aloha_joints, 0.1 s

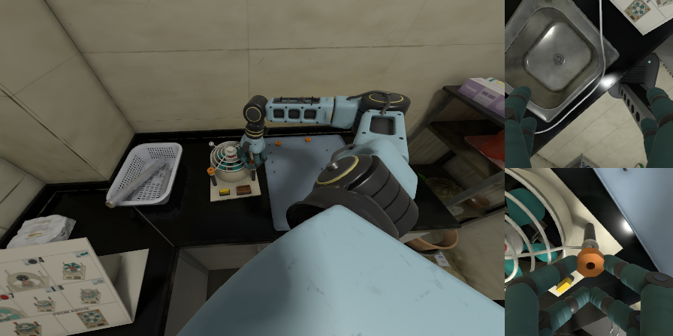R joints 31 84 -43 112 89 -78 -163, 390 -368 133, -2 15 -99, -99 -13 0, 20, tips 18 -16 131, 19 20 131, -19 6 127, -19 -5 127. L joints 91 114 -54 136 -62 115 -62, 231 392 369, 0 0 -100, 0 -100 0, 112, tips 19 66 131, 19 -66 131, -19 -66 131, -19 66 131. Torso joints 710. Base. Head -48 51. Camera 102 -56 639, 42 -46 -78, -74 -67 0
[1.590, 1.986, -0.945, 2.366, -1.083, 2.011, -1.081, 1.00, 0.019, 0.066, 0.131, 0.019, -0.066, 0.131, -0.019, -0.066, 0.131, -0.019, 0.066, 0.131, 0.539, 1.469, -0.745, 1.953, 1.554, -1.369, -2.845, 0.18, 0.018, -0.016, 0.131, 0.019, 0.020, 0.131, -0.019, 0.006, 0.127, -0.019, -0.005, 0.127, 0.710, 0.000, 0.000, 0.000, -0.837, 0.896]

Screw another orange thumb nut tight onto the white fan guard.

[1.590, 1.986, -0.945, 2.366, -1.083, 2.011, -1.081, 1.00, 0.019, 0.066, 0.131, 0.019, -0.066, 0.131, -0.019, -0.066, 0.131, -0.019, 0.066, 0.131, 0.532, 1.464, -0.750, 1.950, 1.545, -1.359, -2.844, 0.04, 0.018, -0.001, 0.125, 0.019, -0.006, 0.120, -0.019, -0.005, 0.121, -0.019, 0.006, 0.121, 0.710, 0.000, 0.000, 0.000, -0.837, 0.896]
